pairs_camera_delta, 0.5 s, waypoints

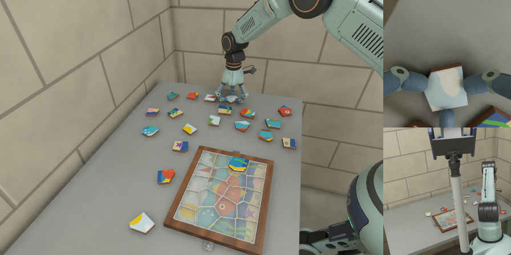R 168 -120 1024, 6 75 66, -19 66 -73, 42, tips 0 -31 133, 24 14 132, -24 14 132. Base. Camera 580, -5 -77 -64

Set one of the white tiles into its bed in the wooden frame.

position x=+0 y=-4 z=-3 grip=-15 thumb thumb_x=+0 thumb_y=+5 thumb_z=-3 index index_x=-6 index_y=-5 index_z=-3 middle middle_x=+7 middle_y=-4 middle_z=-4 | base forward=+0 left=+0 turn_left=+0.0
